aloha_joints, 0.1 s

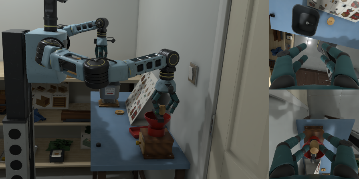R joints 77 50 -67 76 -99 99 24, 554 -326 252, 1 4 -100, -100 0 -1, 44, tips 19 -30 131, 19 30 131, -19 21 130, -19 -20 130. L joints 87 103 -67 126 -77 106 -51, 312 408 336, 0 0 -100, 23 -97 0, 37, tips 19 27 131, 19 -27 131, -19 -26 131, -19 26 131. Torso joints 766. Base. Camera 238 -1468 653, 15 95 -27, 99 -14 6
[1.524, 1.792, -1.164, 2.207, -1.340, 1.852, -0.887, 0.33, 0.019, 0.027, 0.131, 0.019, -0.027, 0.131, -0.019, -0.026, 0.131, -0.019, 0.026, 0.131, 1.349, 0.874, -1.168, 1.333, -1.736, 1.731, 0.416, 0.39, 0.019, -0.030, 0.131, 0.019, 0.030, 0.131, -0.019, 0.021, 0.130, -0.019, -0.020, 0.130, 0.766, 0.000, 0.000, 0.000]

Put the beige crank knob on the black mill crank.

[1.524, 1.791, -1.165, 2.206, -1.340, 1.852, -0.887, 0.33, 0.019, 0.026, 0.131, 0.019, -0.027, 0.131, -0.019, -0.026, 0.131, -0.019, 0.027, 0.131, 1.349, 0.869, -1.169, 1.326, -1.738, 1.730, 0.413, 0.39, 0.019, -0.030, 0.131, 0.019, 0.029, 0.131, -0.019, 0.014, 0.128, -0.019, -0.012, 0.128, 0.766, 0.000, 0.000, 0.000]
